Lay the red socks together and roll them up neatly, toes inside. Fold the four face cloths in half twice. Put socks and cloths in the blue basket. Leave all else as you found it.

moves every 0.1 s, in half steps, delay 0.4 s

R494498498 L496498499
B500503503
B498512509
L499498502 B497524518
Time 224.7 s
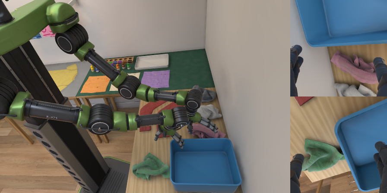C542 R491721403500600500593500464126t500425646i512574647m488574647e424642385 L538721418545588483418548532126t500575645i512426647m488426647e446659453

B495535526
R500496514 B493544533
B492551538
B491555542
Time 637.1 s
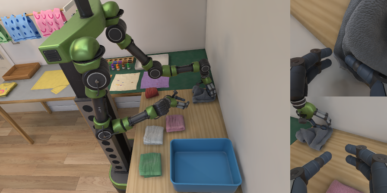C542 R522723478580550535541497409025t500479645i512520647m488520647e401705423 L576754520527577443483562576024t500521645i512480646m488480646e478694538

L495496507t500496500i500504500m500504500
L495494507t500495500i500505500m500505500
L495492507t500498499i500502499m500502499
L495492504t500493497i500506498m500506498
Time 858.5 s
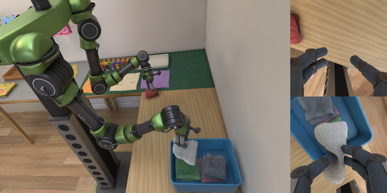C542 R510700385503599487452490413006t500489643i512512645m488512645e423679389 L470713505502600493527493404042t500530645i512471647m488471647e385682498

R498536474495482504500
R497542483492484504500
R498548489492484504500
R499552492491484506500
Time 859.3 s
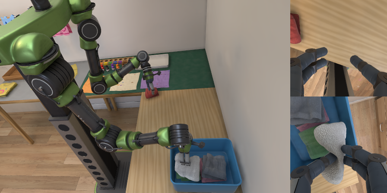C542 R510712370503598480475482405006t500489643i512512645m488512645e424678386 L470713505502600493527493404042t500530645i512471647m488471647e385682498

R499532502494488505500
R500524507494492505500
R499520512494494505500
R499516519494496505500
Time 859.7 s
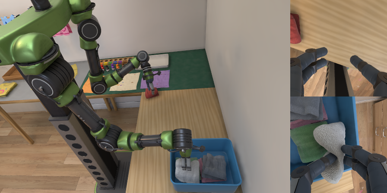C542 R510722369501597476484476404005t500490643i512513645m488512645e424678386 L470713505502600493527493404042t500530645i512471647m488471647e385682498

R500514524
R501514530t500506498
R501516537497500500500
R501516540
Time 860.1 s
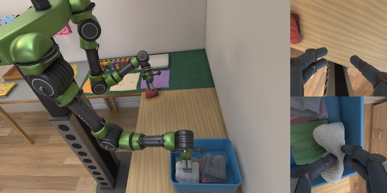C542 R510727369499596472491472404005t500490643i512513645m488512645e425678387 L470713505502600493527493404042t500530645i512471647m488471647e385682498

R500518542503500500500m500494498
R501520540508500499500
R500524539511498498500
R500524539513500499500
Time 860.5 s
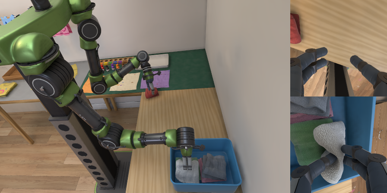C542 R511730374498595470492470405005t500490643i512513646m488512645e426678389 L470713505502600493527493404042t500530645i512471647m488471647e385682498

R501526537516500499500i500493498
R501528537518500498500
R502528536521500498500t500507497
R500528532523500499500
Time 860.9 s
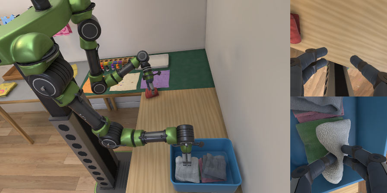C542 R511734381498596473492473404005t500490644i512513646m488512646e425678390 L470713505502600493527493404042t500530645i512471647m488471647e385682498

R501528527523500499500
R501526523521500498500
R501524520519500497500
R499522519519500497500
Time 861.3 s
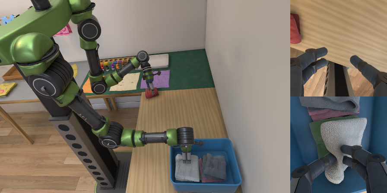C542 R512739388499598483492483402005t500489644i512512646m488512645e425678391 L470713505502600493527493404042t500530645i512471647m488471647e385682498

R499522516519500497500
R499520512518500498500
R498512506513500499500
hold
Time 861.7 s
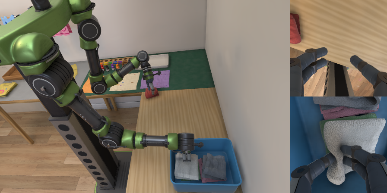C542 R512744393500600496492495400005t500489644i512512645m488511645e426678390 L470713505502600493527493404042t500530645i512471647m488471647e385682498

R499500502
hold
hold
hold
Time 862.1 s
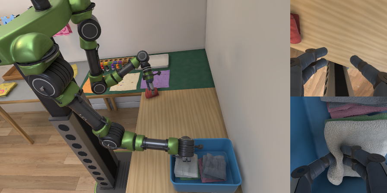C542 R512747395501600506492506401005t500489644i512511645m488511645e427678389 L470713505502600493527493404042t500530645i512471647m488471647e385682498

hold
R498500503
hold
hold
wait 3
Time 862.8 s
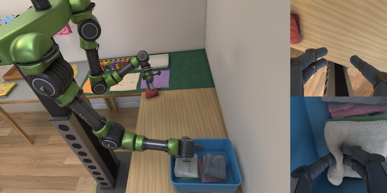C542 R512747396501600507492507401005t500489644i512511645m488511645e427678389 L470713505502600493527493404042t500530645i512471647m488471647e385682498

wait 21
R498500503506500499500
R500502507510500500500
R500504510513500499500
R499502512514500498500
R499502509511500498500
R498500503
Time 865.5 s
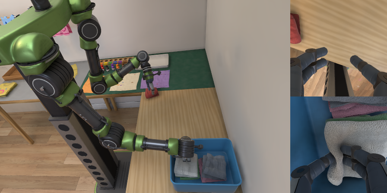C542 R512748396501600507492508401005t500489644i512511645m488511645e427678389 L470713505502600493527493404042t500530645i512471647m488471647e385682498

hold
hold
hold
Rt500506497i500497499m500497499
